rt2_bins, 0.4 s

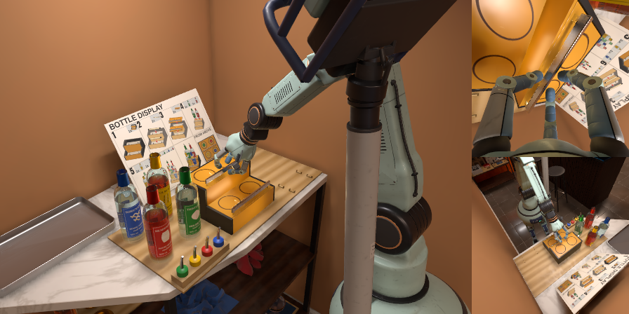R 505 73 156, 54 14 -83, 82 15 55, 29, tips 0 -22 146, 19 11 146, -20 11 146. Base. Camera -332 705 806, 67 -54 -51, -63 -78 -1

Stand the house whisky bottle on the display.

0 123 141 162 128 126 130 106 128 103 128 148 140 128 107 140 128 128 128 128
